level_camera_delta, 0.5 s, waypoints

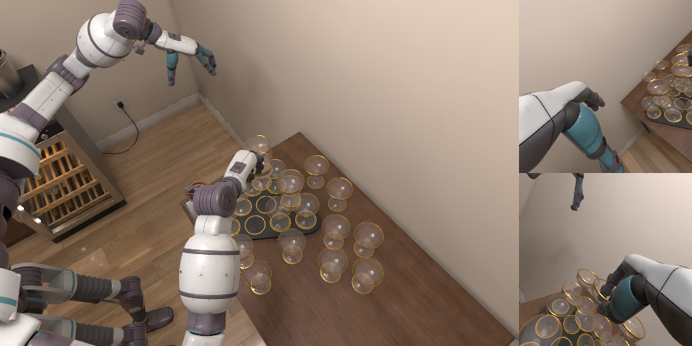R -115 861 616, 20 90 39, 41 -44 80, 0, tips 22 43 153, 32 63 154, 5 63 154. L -306 718 926, 0 100 0, -96 0 -29, 119, tips 21 13 152, 30 -130 154, 6 -130 154. Camera 1123, -9 81 58, 99 11 0

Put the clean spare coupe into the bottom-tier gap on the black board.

R501619500501500500500t499527489i497482492m501491496 L500500500
